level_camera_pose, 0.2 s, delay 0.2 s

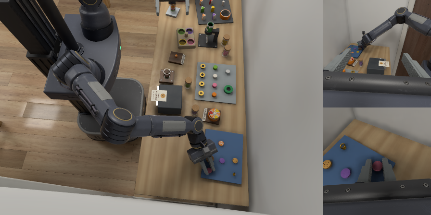R 184 995 123, 36 63 -69, -89 0 -46, 22. L 33 724 726, 0 7 -100, -100 2 0, 110. Base. Camera 1033, -2 92 38, 100 2 0
R546749281536563431411500454022 L508681431500507400400502500110 B500500500

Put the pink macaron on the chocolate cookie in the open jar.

R546733288537563432412500452018
